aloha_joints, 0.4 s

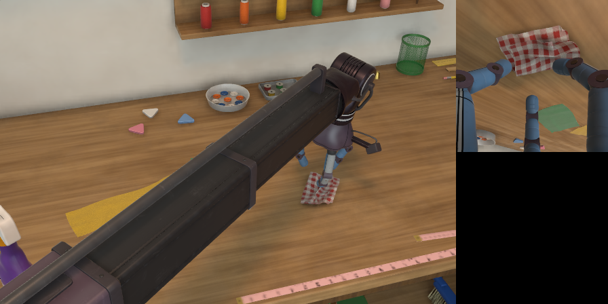R joints 8 236 235 10 -88 -156, 964 -91 853, 5 16 -99, -85 53 4, 56, tips 0 -36 147, 32 18 147, -31 18 147. Torso joints 616. Camera 84 -362 1580, 69 39 -60, 49 -87 0
[0.144, 0.236, 0.235, 0.168, -1.544, -2.725, 0.40, 0.000, -0.036, 0.147, 0.032, 0.018, 0.147, -0.031, 0.018, 0.147, 0.616]

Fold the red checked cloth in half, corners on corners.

[0.128, 0.240, 0.239, 0.097, -1.596, -2.706, 0.27, 0.000, -0.026, 0.147, 0.022, 0.013, 0.147, -0.022, 0.013, 0.147, 0.617]
